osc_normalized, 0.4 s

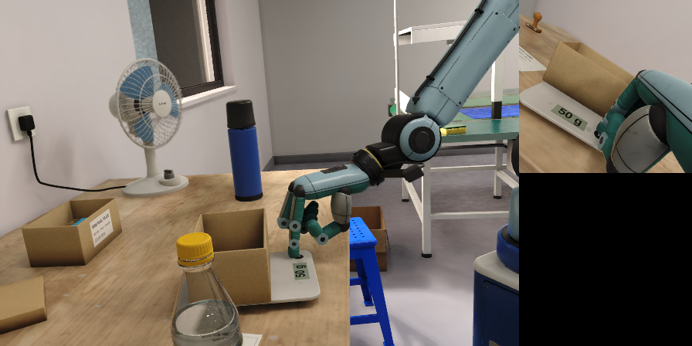R 348 501 758, 4 42 -91, 31 86 41, 0, tips 26 52 96, 19 64 150, 7 52 89, -12 48 79, -26 46 71. Camera -254 818 1062, 89 -38 -24, -42 -90 -10

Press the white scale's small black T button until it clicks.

[0.002, -0.001, -0.003, 0.010, -0.002, 0.000, 1.00, 0.000, 0.000, 0.000, 0.007, -0.019, -0.007, 0.000, 0.000, 0.000, 0.000, 0.000, 0.000, 0.000, 0.000, 0.000]
